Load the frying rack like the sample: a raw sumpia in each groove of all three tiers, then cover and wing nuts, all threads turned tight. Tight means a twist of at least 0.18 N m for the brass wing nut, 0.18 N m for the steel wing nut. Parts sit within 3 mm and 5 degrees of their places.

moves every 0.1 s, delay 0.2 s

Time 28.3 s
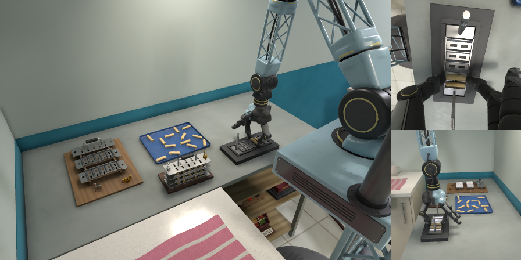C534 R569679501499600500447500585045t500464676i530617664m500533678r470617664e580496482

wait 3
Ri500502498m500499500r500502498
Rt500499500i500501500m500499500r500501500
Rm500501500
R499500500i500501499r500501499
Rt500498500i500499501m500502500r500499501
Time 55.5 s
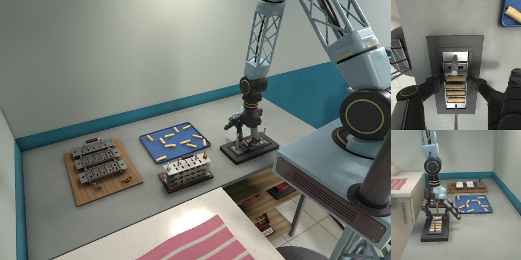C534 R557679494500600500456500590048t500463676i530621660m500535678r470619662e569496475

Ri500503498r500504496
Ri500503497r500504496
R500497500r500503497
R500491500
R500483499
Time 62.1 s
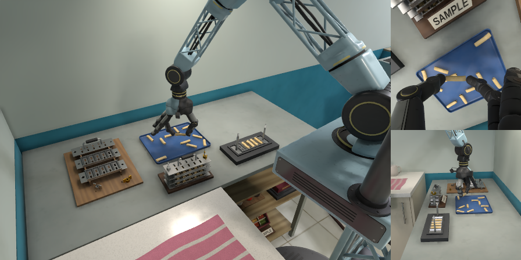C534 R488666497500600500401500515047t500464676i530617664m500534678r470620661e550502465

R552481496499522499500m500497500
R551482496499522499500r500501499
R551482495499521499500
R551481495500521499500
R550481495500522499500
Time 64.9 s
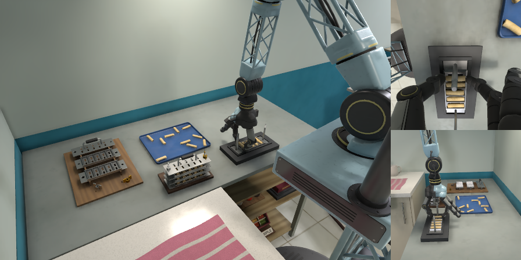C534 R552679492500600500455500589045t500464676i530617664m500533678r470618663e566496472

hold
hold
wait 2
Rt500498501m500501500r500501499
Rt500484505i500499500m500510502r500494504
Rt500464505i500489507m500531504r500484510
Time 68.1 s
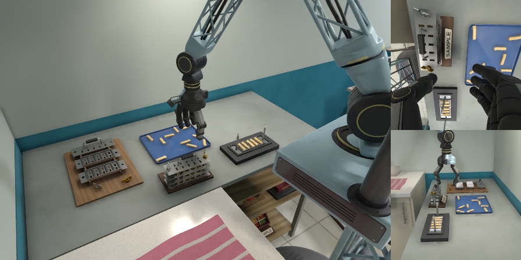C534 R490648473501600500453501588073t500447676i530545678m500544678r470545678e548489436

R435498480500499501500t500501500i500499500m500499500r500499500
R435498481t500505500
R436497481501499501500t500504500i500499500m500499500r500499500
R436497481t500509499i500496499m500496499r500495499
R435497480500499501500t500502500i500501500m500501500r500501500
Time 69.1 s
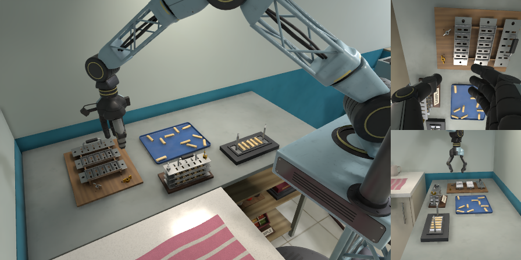C534 R422646452501600500451501587064t500455675i530543678m500543678r470543678e515520425

R480534495
R489538497
R496537499
R500531500
R501524501
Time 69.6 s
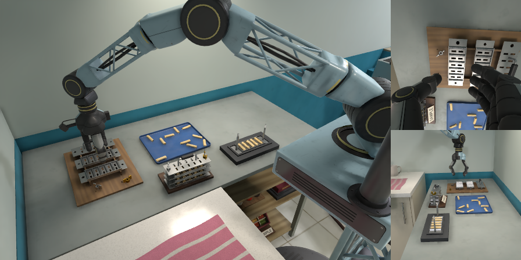C534 R409662448501600500451501587064t500455676i530543678m500543678r470543678e506538424

R501516501
R501511500
R501506500
hold
hold
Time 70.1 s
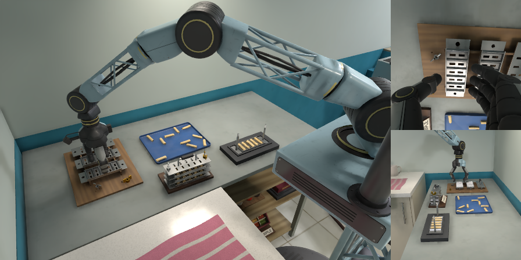C534 R409672448500600500451500587064t500455676i530543678m500543678r470543678e504542425

hold
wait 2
R499505500
R499511500
R500515499
R500515500
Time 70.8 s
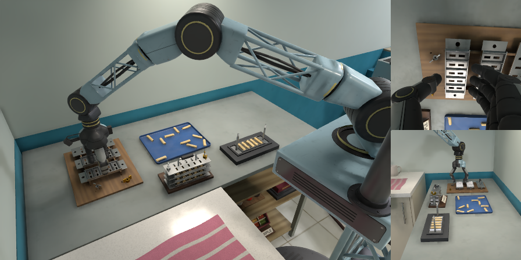C534 R409675448500600500451500587064t500455676i530543678m500543678r470543678e503544425

R500511500
R500506500
R501502500
hold
hold
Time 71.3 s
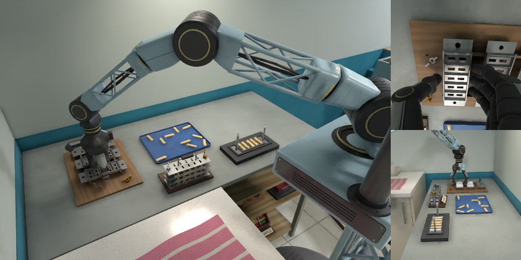C534 R408680448500600500451500587064t500455676i530543678m500543678r470543678e502547425

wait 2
Rt500503500i500496500m500496500r500497500
R500500500t500505500i500495500m500495500r500495500
Ri500495500m500495500
Rt500501500i500499500m500499500r500500501
Rt500503500i500498500m500498500r500499500
Rt500509498i500496499m500496499r500496499
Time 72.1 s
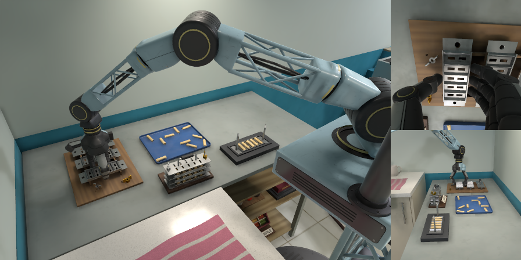C534 R408680448500600500451500587057t500458676i530539678m500539678r470540678e502547425

Rt500515497i500493498m500493498r500493498
hold
R500496500t500514497i500491499m500491499r500492499
R500489500
R502480501i500492499m500492499
R506470502r500493499
R513465505t500512498m500493499r500494499
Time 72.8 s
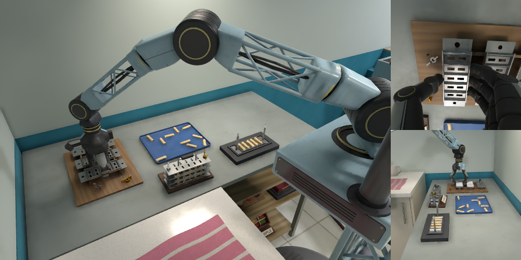C534 R409674448500600500451500587055t500460675i530538678m500538678r470539678e503545425

R523466508i500493499
R536473512t500511498
R549482516i500494499m500494499r500495499
R559489519
R564492520
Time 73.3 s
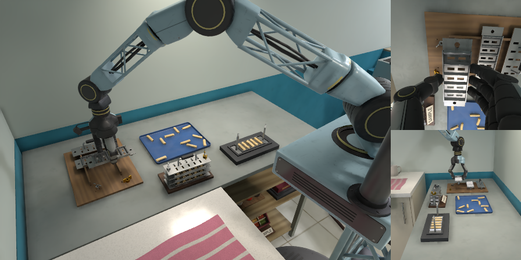C534 R424662453500600500451500587055t500460676i530538678m500538678r470539678e513524427

R565493521
R565493521
R565494521
R566494522
R566494522
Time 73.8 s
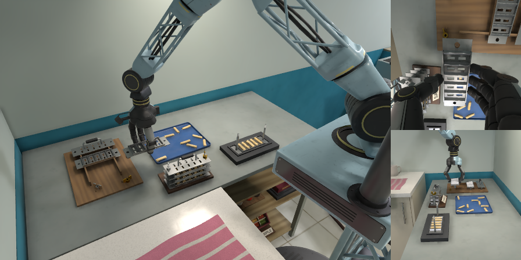C534 R458658464499600500450499587055t500460676i530538678m500538678r470539678e530504434

R565494521
R565494520
R565494521
R565494521
R565494521
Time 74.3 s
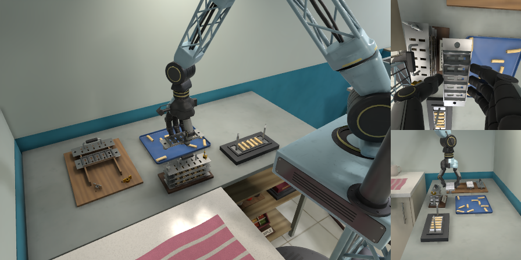C534 R494656475499600500450499587055t500460676i530538678m500538678r470539678e548490442

R565494521
R565494521
R565494521
R563494520
R558495519
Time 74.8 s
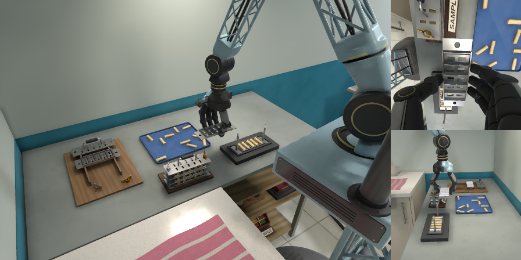C534 R529653487500600501450499587055t500460676i530538678m500538678r470539678e567482449

R552496516
R544496514
R537497512
R530499510
R523500507
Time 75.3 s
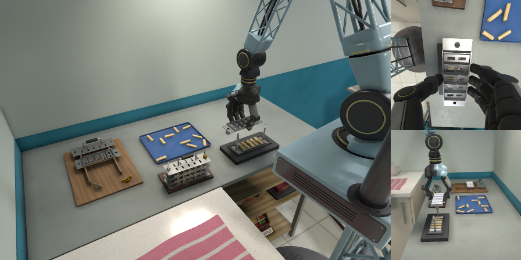C534 R557651496500600501450499587055t500460676i530538678m500538678r470539678e583478454

R516501505
R509502503
R504502501
R501501500
hold
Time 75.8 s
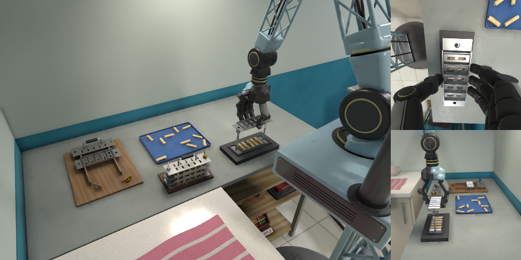C534 R563653498500600501450499587055t500460676i530538678m500538678r470539678e586478457

hold
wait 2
R500500500
R500501501
R500503501500501501500
R501504500
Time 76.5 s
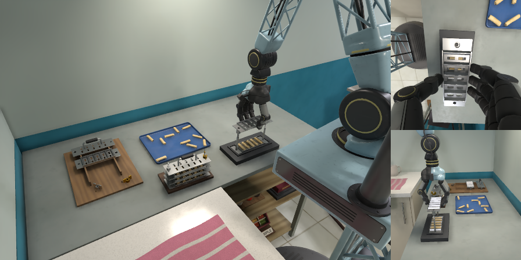C534 R563653498500600501450499587055t500460676i530538678m500538678r470539678e586478457

R501505499
R500505499
R500504500
hold
hold
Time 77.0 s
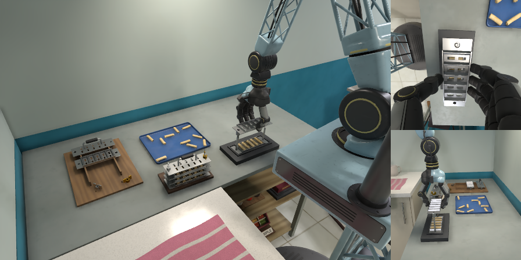C534 R563656498500600501451499587055t500460676i530538678m500538678r470539678e585480460

hold
hold
R500504500
R500511500
R500521500
R500528500
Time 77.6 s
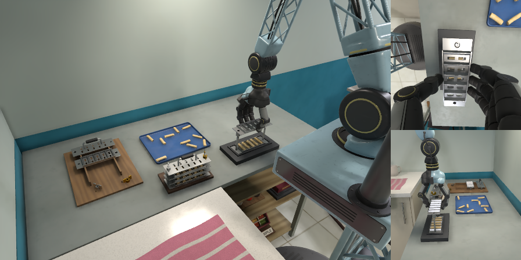C534 R563658498499600501451499587055t500460676i530538678m500538678r470539678e584481462

R500530500
R500528500
R500523500
R500518500
R500511500
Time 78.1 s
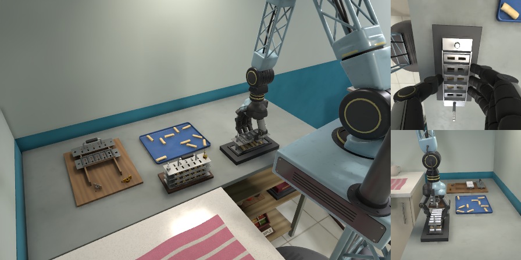C534 R563673498500600500451499587055t500460676i530538678m500538678r470539678e577492474

R501506500
hold
hold
hold
hold
hold
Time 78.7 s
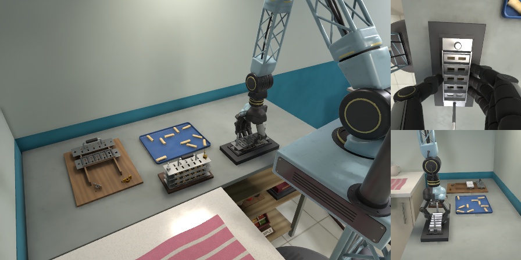C534 R563677498499600501451499587055t500460675i530538678m500538678r470539678e575495477

R500501500t500508500i500499500m500497500r500500501
Rt500494504i500516504m500509503r500521504
Rt500471506i500556497m500531504r500555497
Rt500456502i500574485m500541501r500572484
R500500500t500458498i500563478m500539497r500561477
Rt500473495i500529485m500524496r500530485
Rt500486496i500515489m500513497r500512492
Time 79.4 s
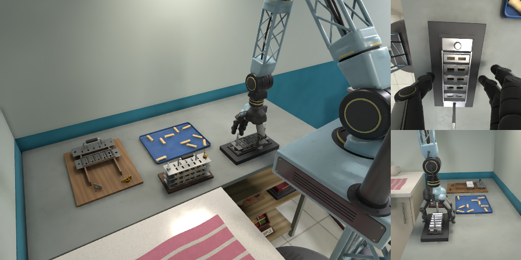C534 R563677498499600501451499587131t500423681i530609669m500578681r470609668e575495477

Rt500492497i500508493r500507494
Rt500494497
R500497500t500500499m500497500
R500491500t500505500m500493500
R500482500t500509500m500490500
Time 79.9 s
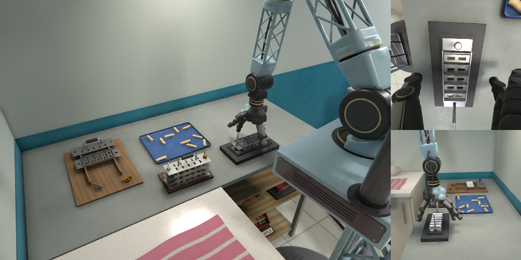C534 R563677498499600501451499587152t500409676i530621660m500589678r470624657e575495477

R500472500t500511499m500490499
R498464500t500509499m500490499
R493459500t500508499m500490499
R486462501t500507500m500490500
R477471503t500507500m500490500
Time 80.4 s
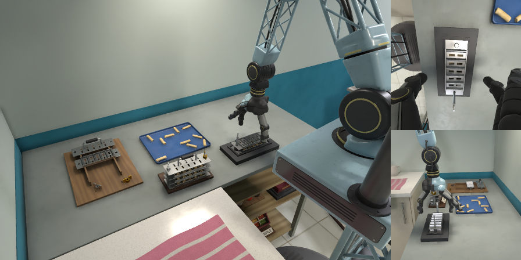C534 R562661498499600501451499587127t500423676i530621660m500573678r470625657e582483464

R466484504t500507500m500489500
R456495505t500507500m500489500
R447503506500499500500t500508500m500489500
R439508507500499500500t500508500m500489500
R435511507t500509500m500488500
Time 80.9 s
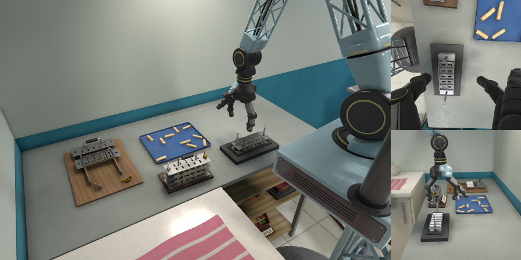C534 R542653500500600501451499587101t500432676i530621660m500557678r470625657e575482457

R435512506t500509500m500488500
R435512506t500509499m500490500
R435512507501499501500t500509499m500495500
R435512507t500509500m500497500
R435512507t500510500
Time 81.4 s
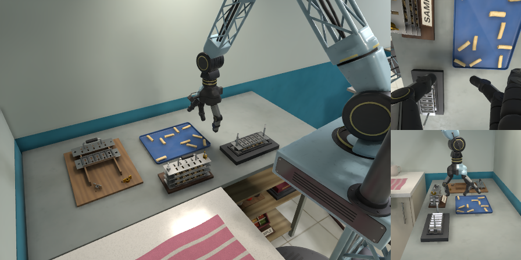C534 R507659504500600500450500587073t500445676i530621660m500541678r470625657e554495459

R436511507t500511500
R438511506500499501500t500502500m500495500r500499501
R444513505t500507499i500501499m500486497r500496504
R452516505t500502500i500504497m500501500r500501500
R464520505t500503500m500501500r500501500
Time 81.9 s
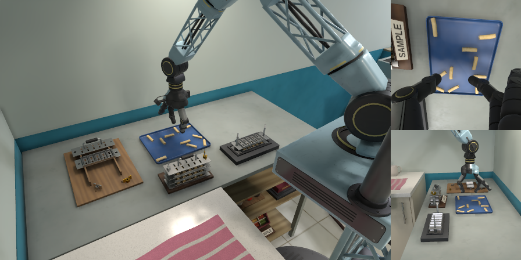C534 R474665507500600500449500586057t500455676i530621661m500535677r470624658e536512460

R475523503t500502500m500507501
R486523502
R493520501r500501499
R498515501
R500509500
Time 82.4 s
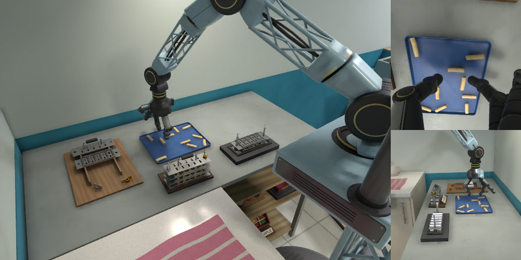C534 R461677508500600500449500586057t500458675i530624657m500539678r470624657e527525462

R501505500
hold
hold
hold
hold
hold
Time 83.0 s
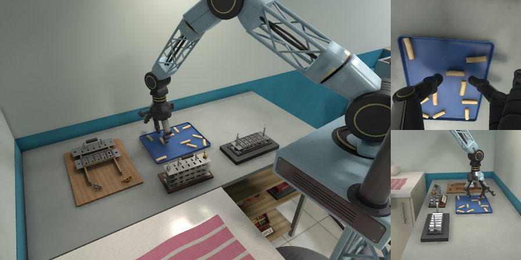C534 R461680508499600500449500586057t500458675i530625657m500539678r470625657e526527462

R500505500500500499500
R500509500
R500512499
R500511500
R501508500
R500505500
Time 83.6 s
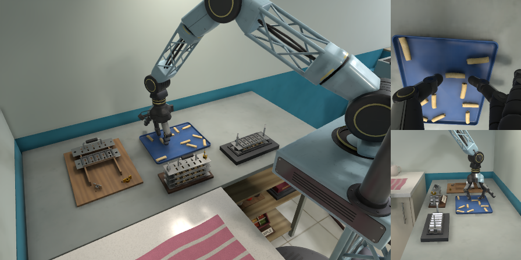C534 R461684508500600500449500586057t500458675i530625657m500539678r470625657e524530463

R500502500
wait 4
Rt500503500m500497500
Rt500504500m500496500
Rt500504500
R500501500t500504500m500496500
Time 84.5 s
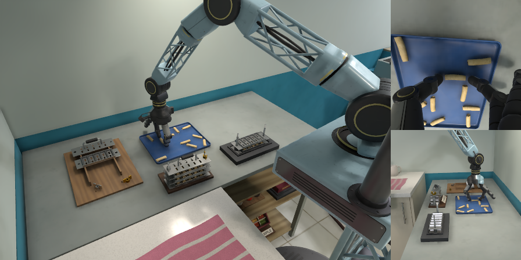C534 R461685508500600500449500586054t500460675i530625657m500537678r470625657e524531463

Rt500504500m500496500
Rt500504500m500496500
Rt500500501m500500501
R501500499t500501500i500498502m500499500r500498502
R501497499t500500499i500496503r500496503
R500491500t500502500i500496504m500497500r500495504
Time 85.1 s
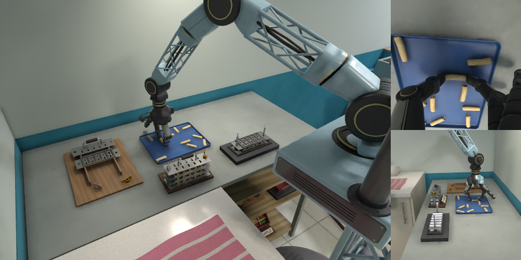C534 R461685508500600500449500586048t500463676i530624657m500534678r470624657e524531463

R502482500i500497503r500496503
R505473500i500498502
R513467500i500499500
R523466500i500500499m500498499r500499501
R536472499
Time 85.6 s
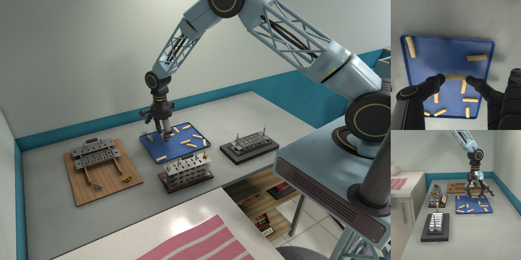C534 R463675508500600500449500586047t500463676i530619662m500534678r470619661e528522461

R549479499
R559485498
R565488498
R567490497
R568491498499501499500
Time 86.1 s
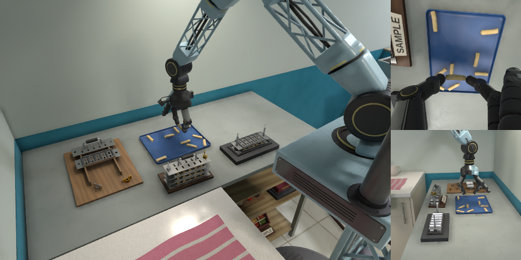C534 R490664507500600501449499586046t500463676i530615665m500533678r470619662e544504461

R568491498
R568491498m500498500
R567490498
R567490498
R567491497
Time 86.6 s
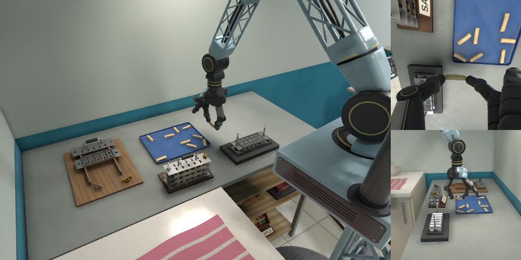C534 R526659506500600501450499586046t500464676i530615665m500533678r470618662e564490462

R567491497
R563493498
R558497498
R548505498t500502500
R537515499
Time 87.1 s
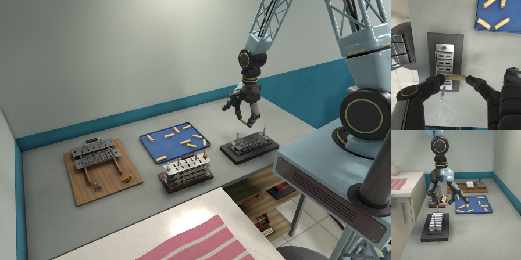C534 R561655505500600501450499586046t500464676i530615665m500533678r470618662e585481463

R525524499
R515529500t500502499
R508527499
R504522500500500500500
R501516500m500497500
